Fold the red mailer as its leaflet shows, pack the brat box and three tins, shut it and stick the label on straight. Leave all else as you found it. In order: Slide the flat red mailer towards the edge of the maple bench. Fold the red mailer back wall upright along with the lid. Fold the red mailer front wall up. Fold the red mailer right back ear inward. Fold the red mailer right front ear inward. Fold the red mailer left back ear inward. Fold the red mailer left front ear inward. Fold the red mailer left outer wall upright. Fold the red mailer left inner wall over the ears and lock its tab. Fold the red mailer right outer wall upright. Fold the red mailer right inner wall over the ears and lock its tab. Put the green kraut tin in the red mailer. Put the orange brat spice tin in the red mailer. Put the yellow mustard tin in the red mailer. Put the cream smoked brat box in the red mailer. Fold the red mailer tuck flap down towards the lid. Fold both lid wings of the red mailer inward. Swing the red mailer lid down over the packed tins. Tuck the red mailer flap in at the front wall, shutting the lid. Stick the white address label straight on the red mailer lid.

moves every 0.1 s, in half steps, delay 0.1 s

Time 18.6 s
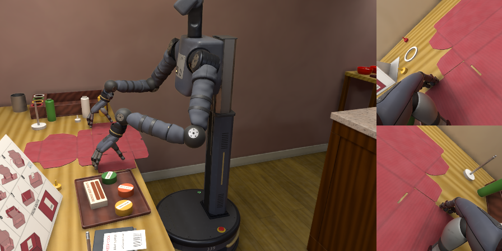C523 R382671673516599505406517470096t515488623i521606624m504606625r487607622l472604602e448630738 L420671559515599505594484530096t515512623i521394624m504393625r487393622l472396602e511631541

R537502502501492499500m500498501 L555504508502494496500
R530500500 L546500507
R516484500499498499500 L527482503500498497500m500502501
R501464499 L506464500m500501501
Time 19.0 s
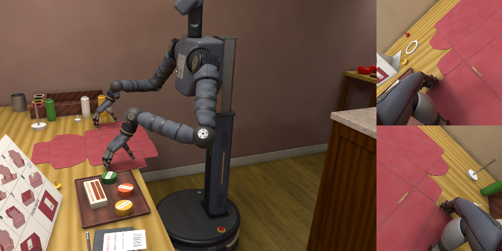C523 R389671673516599506408517466096t515488623i521606624m504605626r487607622l472604602e452630742 L431671561516599506593483533096t515512623i521394624m504396625r487393622l472396602e521631539

R494454500m500501500 L496454498m500498500
R496458498m500502500 L496458498m500497500
R497474500 L499474499
R499490499
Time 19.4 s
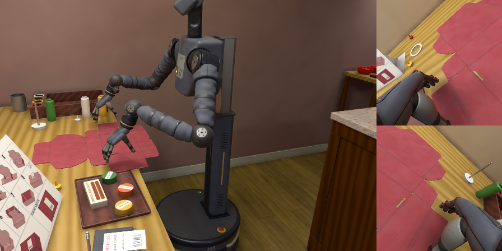C523 R389662673516599506408517466096t515488623i521606624m504605626r487607622l472604602e450628742 L430662561516599506593483534096t515512623i521394624m504394626r487393622l472396602e519629538

hold
R500500500
hold
Rt517508502i501507497m500504499r500501500
Rt548539497i502518491m500515497r499508497l499502499
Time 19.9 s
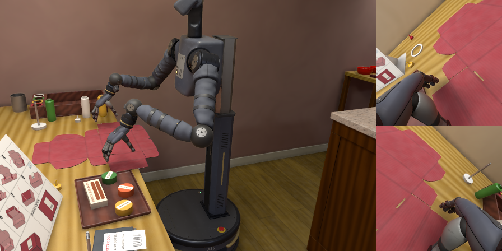C523 R388662673516599506408517466096t515488623i521606624m504606626r487607622l472604602e449628742 L430662561516598506593483534096t515512623i521394624m504394626r487393622l472396602e518629537

Rt558569479i504530480m500533488r498521491l496506496
Rt535587460i505529477m500532486r497525487l492512490
Rt494578455m500528481r496525482l491514488
Rt477548471i502508491m500514489r497516487l492513487
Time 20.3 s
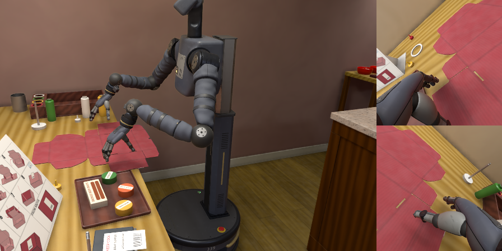C523 R389662673516599506408517466065t579555603i525633608m504638615r485627613l468610599e449628742 L430662561516598506593483534096t515512623i521394624m504394626r487393622l472396602e518629537

Rt482520488i500504495m500508492r498510490
Rt491507496i500504496
Rr500500499
Rt498501500r500499500l500501499 Lt517492502i501494497m500497499
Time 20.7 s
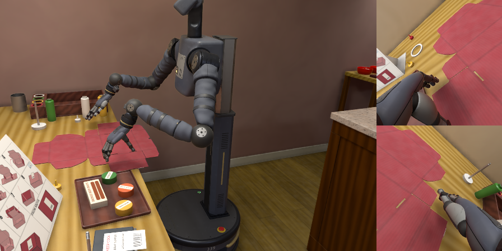C523 R388662673516599506408517466028t558603575i526639602m504653603r482643600l460623586e449628742 L430662561516598506593483534096t515512623i521394624m504394626r487393622l472396602e518629537

Rt499500500i500503496r500499500 Lt548461497i502482491m500485497r499492498l499498499
Rr500504495 Lt558431479i504470480m500473492r498479491l496494496
Lt535413460i504473479m500466484r497474486l492488490
Ri501503496 Lt494422455m500474484r496475481l491486488
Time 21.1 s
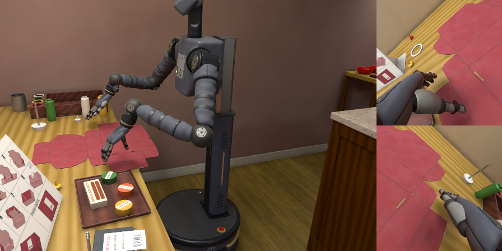C523 R389662673516599506408517466028t555604574i526642599m504653602r483639604l460623585e449628742 L430662561516598506593483534085t564476619i523374614m504377622r486383618l470393601e518629537

Lt477452472m500484488r497485487l492487487
Lt485482490i501495494m500493494r499494495l496495495
Ri500502497 Lt495498501i502498497m500505504r500501501l498498497
Lt495507510i502508507m501554521r501527517l501509507
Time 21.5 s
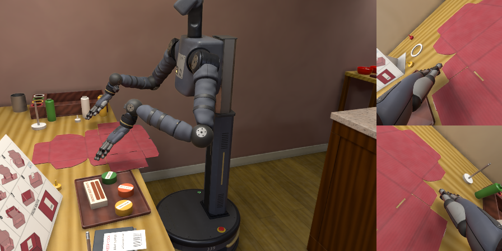C523 R389662673516599506408517466029t555604574i527642599m504653602r483642602l460623585e449628742 L430662561516598506593483534028t560399576i526362603m504349605r483358601l461379588e518629537

Lt488513514i502521515m501599498r505579513l506545517
Ri500503496 Lt480518514i503518512m501593455r507598472l515577495
Lt479515508i502513507m501549441r505566439l515568460
Lt487510505l518530455
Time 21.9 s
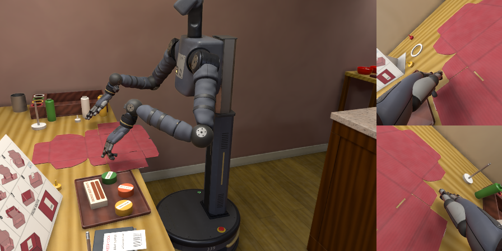C523 R389662673516599506408517466028t555604574i526642599m504653602r483642602l460623585e449628742 L430662561516598506593483534000t546412592i528383619m505450602r488441611l460433603e518629537

Lt495503500i500502500m500500488l504504472
Ri501502497 Lt499502501m500500496l499500490
R503502497500498500500i501503496 Lt499501499i500500499r500500499
R512506487498494504500i500502497 L496498496501506504500i500497498r500500499l500499498
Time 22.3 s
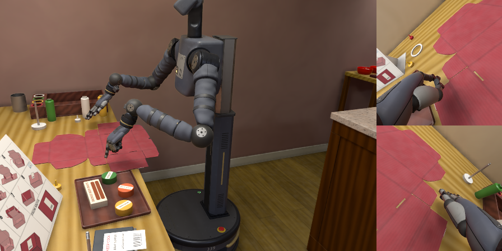C523 R389662673516599506408517466029t555604574i526642599m504653602r483642602l460623585e449628742 L430662561516598506593483534000t533420595i529392623m505460565r490462559l478463556e518629537

R526510475494490508500 L491496490501514510500m500500499
R542518457488484513500e532510512 L487494482502524514500i500496498
R553522445485480519500i501503496 L484494476502530517500
R559524443484476522500 L483494475502532520500i501496498
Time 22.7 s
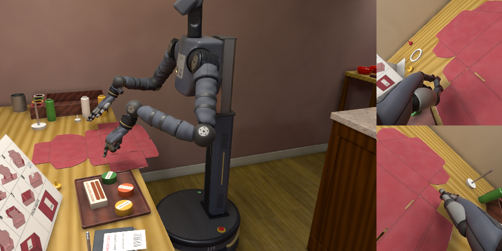C523 R393664667510599502410510458028t555604574i526642599m504653602r483642602l460623585e453629743 L428661559511599505596488524000t532422594i528394624m505460564r490462559l478462554e521627535

R560526441483476520500 L482492473503532521500
R559526440483476520500i500503496 L482492473503532521500
R559528440483476520500i500502497 L482494476503534521500
R559528440483476520500 L482494476502534520500
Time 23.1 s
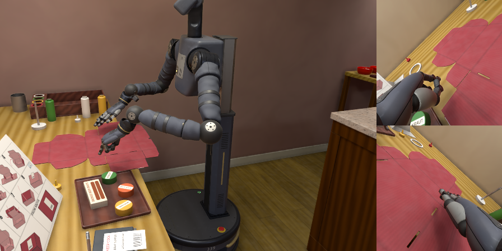C523 R406670654495599490419490443029t555604574i527643598m504653602r483642602l460623585e464634744 L424660553497600506600503499000t532422594i528394624m505460564r490462559l478462554e527621530

R558528441483476520500 L482494473502532520500
R558528441483476520500 L482494473503532521500
R558528441483476520500i500503496 L482496473503532521500
R558532441483478520500 L482500476504532520500
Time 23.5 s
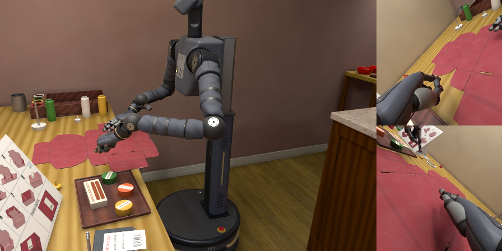C523 R418675640483596476433471431029t555604574i527642599m504653602r483642602l460623585e474638742 L419658548484598510595518475000t532422594i528394624m505460564r490462559l478462554e528615526

R555538441485480519500 L480502478506532522500
R544552448489486512500 L480508480508530525500
R530562458495492507500i500502497 L480516483510528526500
R514554474i501503496 L478524487513526526500
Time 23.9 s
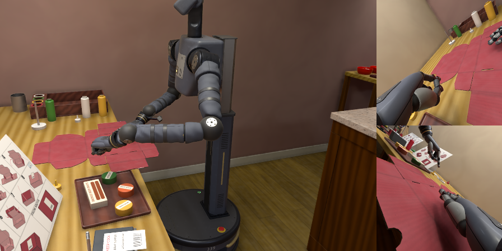C523 R429684627475590463448456427029t555604574i526642599m504653602r483642602l460623585e484643736 L415659543471594519583534456000t532422594i528394624m505460564r490462559l478462554e525617527

R505538490i501502497 L478528490515524526500
R500522500i500501499 L479536494518520527500
Rt501500500i500501499r500501498 L480538496518518527500
Rr500501498 L485534498514514522500
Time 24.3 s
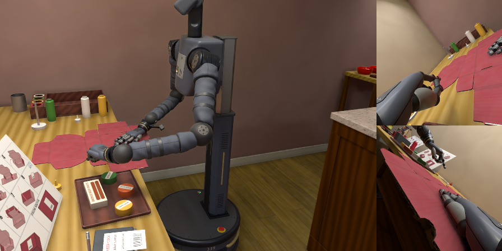C523 R431691623473588461451453427029t555604574i526643598m504653602r483644599l460623585e488645731 L410664541458583536565555448000t532422594i528394624m505460564r490462559l478462554e516627536

Rt500500501i501501499r500501498 L487526498510510515500
Ri501501498 L493514498505506506500
R498512504503500497500t499500501i501501497m501499501r500500498
Rt501499501i500500499r501500498
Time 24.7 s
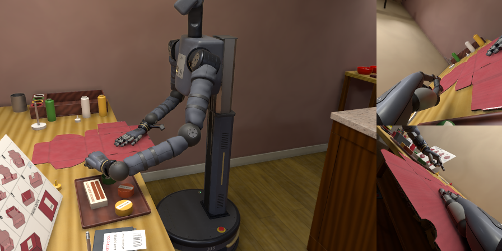C523 R431691623474588461450453427030t556604574i527645596m503654601r482645597l460623585e488645731 L407669541452574547553567449000t532422594i528394624m505460564r490462559l478462554e506630541

Rt501499501i500499500r501500498
Rt499500501i500500499m501499502r501500497
Rt500500501r501501496
R496514504503500503500m501499502
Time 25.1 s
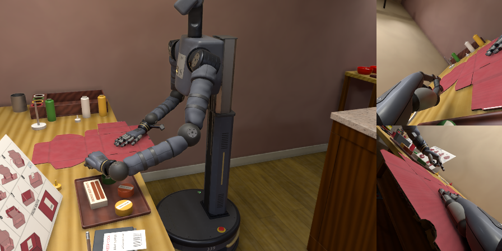C523 R431691623474588461450453427030t557604574i527644597m504654601r482646597l460623585e488645731 L407669541452575546554567448000t532422594i528394624m505460564r490462559l478462554e506629541

R491516502499500511500r500499500
R486516499494500521500t500500501i500500498m501498503r500499503
R483518499493502528500i500500498m501496504r500498504l500498502
R480518499492502534500i500501497m501496504r500498504l500500499
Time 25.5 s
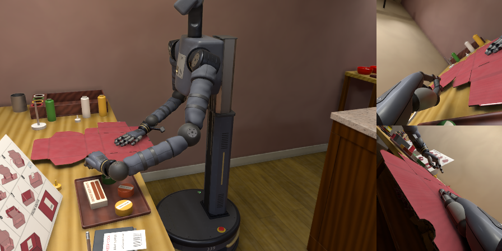C523 R430692623466584457455446429030t556604574i527644597m505654602r483645595l460624585e493646729 L407669541452575546554567448000t532422594i528394624m505460564r490462559l478462554e506629541

R480518499492502534500i500502496m500498502r500499501l500499501
R482518497492502531500i500502495m500499500r500499501l500500499
R483516499494502527500i500503494r500500501 L497502500
R486516499496502520500i500503494r500499502
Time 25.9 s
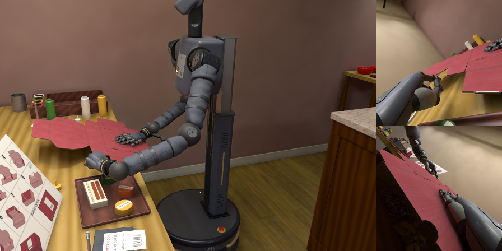C523 R426692621447569450470430435030t555604574i527644596m505654601r483645597l460623585e505648718 L407669541452575546554567448000t532422594i528394624m505460564r490462559l478462554e506629541

R489514499498502513500i500504493l500499501
R491512502501502507500i500504493m499498503r499500500l500498503 L492502512500504500500
R491512502i500501498r500499501 L481502533500510500500
Ri500499501l500499502 L468500552500516500500
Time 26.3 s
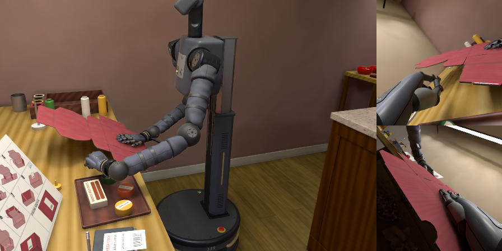C523 R425692621440560448479425438031t555604574i527647593m505654600r482646596l460623584e508648712 L407670542453575547553567448000t532422594i528394624m505460564r490462559l478462554e505630541

Rt501499501m500497503 L462500566500520500500
Ri500500501m500497503r500498503 L459502574500520500500
Rm500497503r500497503 L457502575500522500500
Rt502499500m500497504l500500501 L459502568500520500500
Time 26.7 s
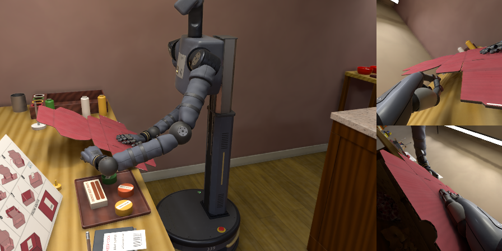C523 R425692621439560448479425438030t555604574i527645596m504654601r482646596l460623585e508648712 L399669556459574553545567441000t532422594i528394624m505460564r490462559l478462554e495629545

Ri501501499m500497504 L465502557499516499500
R493512504504502496500i500499501l501498502 L479498540499512499500
R496512504506502492500l501496504 L490492516500508500500
R498514504509502486500i500499501r500498503l500500499 L499492501500506500500
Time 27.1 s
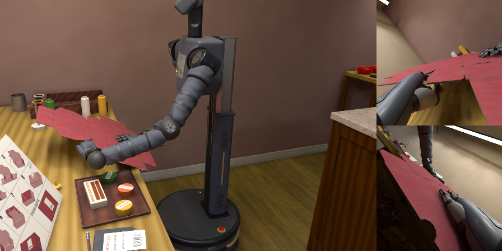C523 R425692621440560448479425438030t555604574i527645596m505653602r482645597l460622586e508648712 L393669569466575557537566435000t532422594i528394624m505460564r490462559l478462554e484627550

R501514504510502481500t502499501r500498503 L499494499499504499500i500496498
R502512506511502477500l500501498 L499498499499504499500i500495497
R502512506512502474500r500498502 L500500500i500494496
R505510506515502471500r500497503l500500499 L501504501500504500500
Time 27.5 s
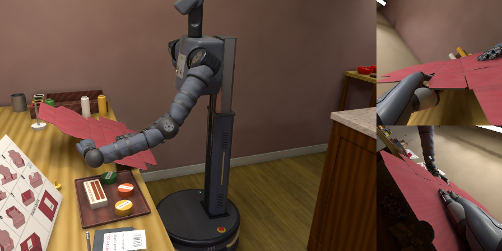C523 R426692621446568451471430435031t557603575i527644596m504654601r482646597l460623585e506648717 L393668569469575558535566433000t532422595i528395625m505460564r490462559l478462554e483626550

R507510507516500467500t499501500r500497503l500499499 L503508503499504499500i501494495
R508512509516500464500m500495506r501495505l500499500 L501510504499504499500i502496496
R509514508518502463500t498501499i500499501m500494507r501494506l500496502 L502514506499506499500i502495496
R509514508518500463500r501495506l500498500e411490544 L507514507497506500500i503494497
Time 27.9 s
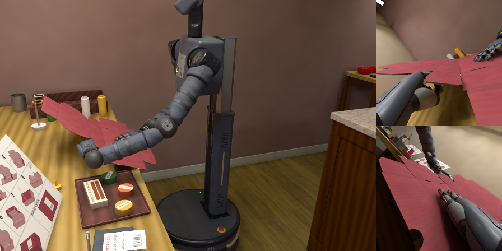C523 R429691622459579455460440431032t557603575i527645596m504656599r482648594l460624583e498647726 L394670569471576558534565432000t532422594i527393621m505460564r490462559l478462554e481626551

R508512509518500463500i500498502m500493508l500499499e406488538 L511512509497506500500i503492496
R507514507516500470500m500492509l500499500e423488525 L512508508497504500500i504492496
Rr500494508l499498502e453492510 Li503497499
R501518504509500486500i500498502m500491510r500493508 Li503499500
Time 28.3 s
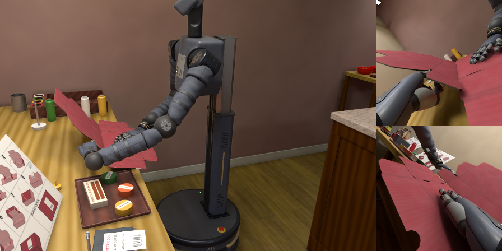C523 R431690623473587460451451428031t555604574i527644596m504656598r482648593l460625581e486645733 L396672570473576559532565431000t532422594i528388619m505460564r490462559l478462554e481626551

Rm501490511r501491510l500498503 Li502500501
Ri500498502m501490511r501490511l500498503 Li502499500
Ri500498503m501490511r501491510l500498503 Li502499500
Ri499498503m501489511r501491510l500498503 L501498504497502500500i502497499
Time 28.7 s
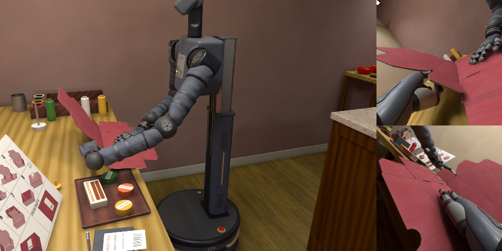C523 R432690624475588460450453427030t555604574i527643597m504655600r482647595l460624582e485644733 L396672571473577558532564430000t532422594i529390620m505460564r490462559l478462554e482626551

Ri499498502r501490511 L512492508493506498500i502497499
Rr501490511l500498503 L525484513489510496500i501499500e535506477
Rm501490510l499500500 L536480519485514495500i501498499
Rl499500501 L542480524481514493500i501497499
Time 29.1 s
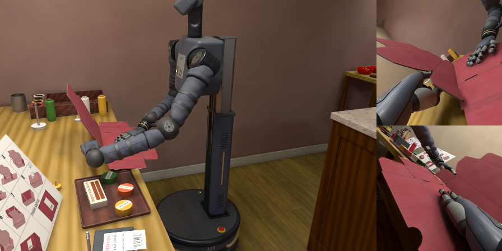C523 R432690624475588460450453427029t555604574i527642598m504653602r482645597l460623585e485644733 L399671571477580556530560426000t532422594i529391621m505460564r490462559l478462554e485627549

R500520503510500491500l500499501 L545482527476508491500
Rr500492508 L547486526472500490500i501497499
R497514503l501500500 L544492523471492488500
Rm499493507 L541496520472488487500t501499499
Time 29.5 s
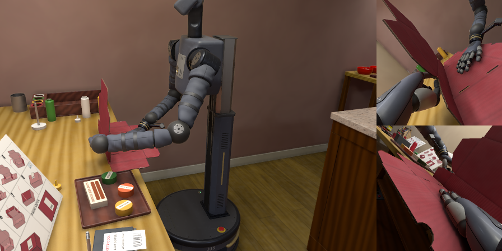C523 R432690624476589461450454427028t555604574i526642598m506651604r483643600l460622586e485644733 L408667576484589542529545416000t532422595i530389621m505460564r490462559l478462554e496628542

L540500521474484488500t502499499
Ri500500501m499494507 L540504524474484488500i500501500
Ri500501500m499494506r499493506 L537510521481484490500t502500499
Ri500501499m498495505r499494506 L531518518486484493500i499501501
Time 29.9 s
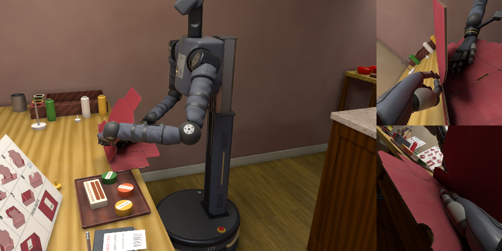C523 R432690624476589461450454427028t555604574i526642598m505651604r483643600l460623585e484644733 L417667579489597522542525413000t532421594i530389621m505460564r490462559l478462554e507626536

Rm498494506r499495505 L525524513493490495500i501501501
Ri500501498m499495505r499495505 L519526510496496496500t499500500i502502501
Ri500500499m499496505r500495505 L514524509
Rm499496504r500495504 L508518506497504497500t500500501
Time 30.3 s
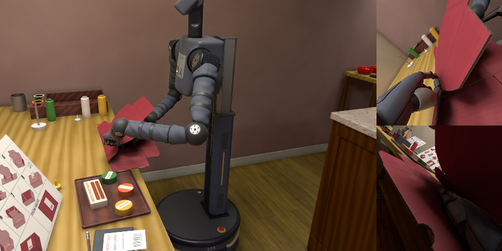C523 R432691624476589461450454427028t555604574i526643597m504652604r482643599l460623585e484644733 L422669581490598516550519416000t533422594i525386620m505460564r490462559l478462554e512626535

Rr500495504 L496512501501508499500t500501501i504505502
Rm499493506r500495505 L483506493507514502500i506506502
Rm499495505r500496505 L466498482514518507500i505506502
L452494473519522510500t499502502i505506502
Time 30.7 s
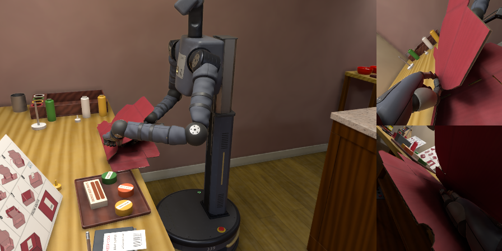C523 R432691624476589461450455426029t555604574i526643596m504653603r482644598l460623585e484644733 L421669581489597521547524415000t534421593i526388621m505460564r490462559l478462554e511626536

L448496468523520511500t499502502i503504501
Ri500499502m499496505 L451502471528516513500t500501502
Rt499500500 L452510470530508513500i501501500
Rt500500501i500499501 L451516469530500513500t500499500
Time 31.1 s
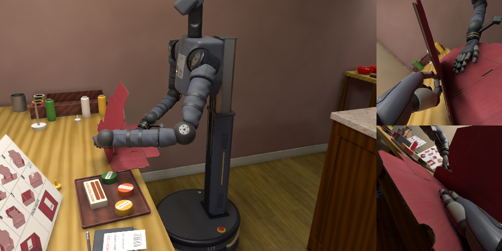C523 R432691624477589462450455426029t555604574i526643596m505653602r483645598l460623585e484644733 L410668576485591539532542415000t532423595i531393622m505460564r490462559l478462554e499628541

Rt501500500i501500500m499496504l499500500 L453522462528488513500t500499499i498498499
R498510504 L462524454522478510500i498497499
R498492504504502499500 L494520442512470505500i498497499
R505472509503500500500 L523512432505464503500i499498500
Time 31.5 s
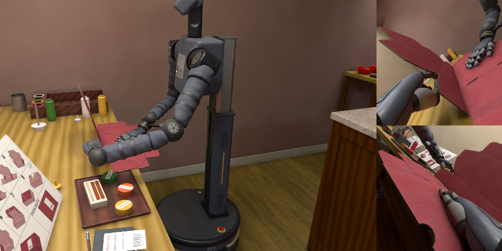C523 R432691624477589462449455426029t556604574i527644596m505653602r483645598l460623585e483644733 L400671569474579556533562428000t532422595i530392621m505460564r490462559l478462554e488628547

R529468527501496501500i499500500 L541506426501462501500e592518472
R558476550500492503500m500502498r500502498l501500500 L547500426500464500500e594510473
R574490563500488503500m501503496r500504495 L548498428500464500500e591508479
R578498564500486500500m501503497r500504495 L551494434497468500500
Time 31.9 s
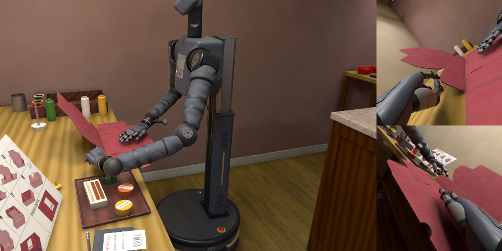C523 R438685629476589461453454425028t556604574i527644597m504650605r482641602l460623585e487641741 L407672553459577549550564441000t532422595i529390621m505460564r490462559l478462554e505631542

R580502563501486499500 L561472460492486494500
R580502563501488499500 L571446490488504489500
R580502563500488500500 L576434508487514485500
R577506563500488500500 L574434515485518484500
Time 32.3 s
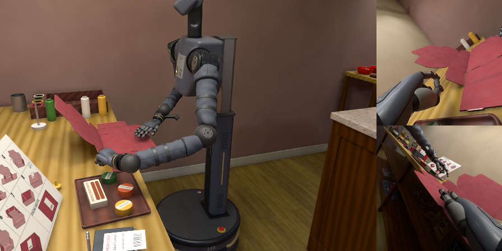C523 R456685643480589459461455420029t556604574i526644597m505653602r482645597l461623585e497630755 L420666543457581539559559444000t532422595i529390621m505460564r490462559l478462554e524628536

R565526552500488500500 L559446512488516487500e546442459
R547546538500492500500 L539464508492512491500e530456471
R524554521501496499500 L520484504
R508548506
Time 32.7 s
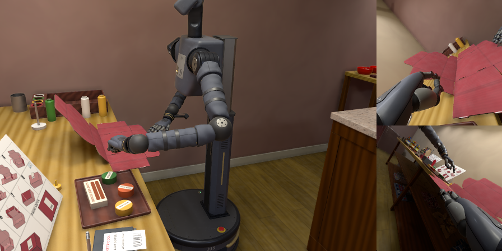C523 R470690655483589457467454417029t556604574i526644597m505653602r482645597l461623585e508622761 L433655546469588535558547433000t532422595i529390621m505460564r490462559l478462554e535616527

R500528500 L500500500
hold
hold
hold
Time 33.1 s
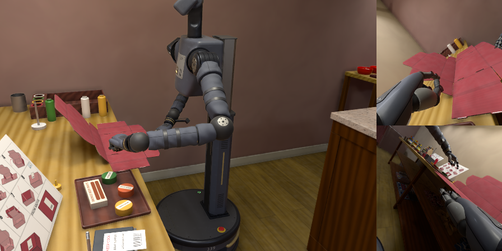C523 R471697655484589458468455417029t556604574i526644597m505653602r482645597l461623585e510624759 L434654546469588536557547433000t532422595i529390621m505460564r490462559l478462554e536616527

Lt500502502m500500501
Lt499515515i498501501m500501512r500501503l501501501
Lt494547531i495503502m500490541r500501528l502505514
Lt488573527i493505503m499459556r497473558l500494541
Lt487565513i495504502m499436544r497438556l495458551
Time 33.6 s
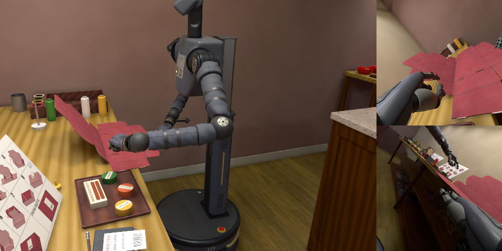C523 R471697655484589458468455417029t556604574i526644597m505653602r482645597l461623585e510624759 L434654546469588536557547433000t531440613i526391622m505462582r490466567l479465559e536616527

Lt488545498i497502501m499447518r498438530l493434531
Lt493522495r500463505l496449507
Lm500490499r500484498l498475495
Lr500491498l500491496
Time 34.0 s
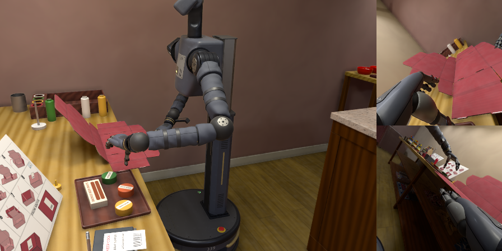C523 R471697655484589458468455417029t556604574i526644597m505653602r482645597l461623585e510624759 L434654546469588536557547433096t516508624i521395624m504398626r488402623l473407607e536616527

L496498511499500499500l499493497
L494494535497502497500
L487490564495502497500r500499500
L482486591493504495500
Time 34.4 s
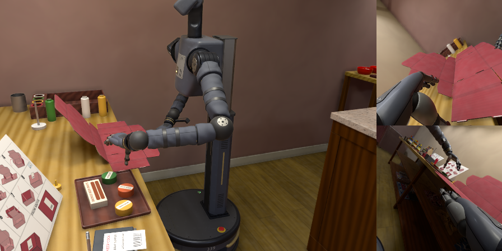C523 R471697655484589458468455417029t556604574i526644597m505653602r482645597l461623585e510624759 L433654549470589535557546432096t515512623i521395624m504394625r487394621l472397603e536616527

L478484605492504494500l500499500
L476482609492504494500
L478482611493504495500
L479484609493504495500
